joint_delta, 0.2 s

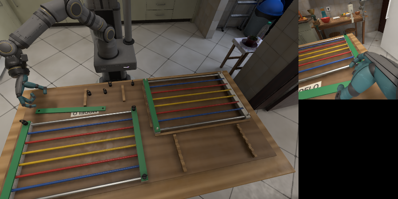R joints 45 33 0 75 55 57 -15, 549 -262 86, 32 69 -65, 81 -55 -18, 33, tips 13 8 95, 13 71 96, 5 37 62. Torso joints 357. Base. Camera 971 75 612, -56 16 -82, 19 98 6

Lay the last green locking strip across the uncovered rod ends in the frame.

R459480498512443484467488t501509496i501491496m500500500 B500500500
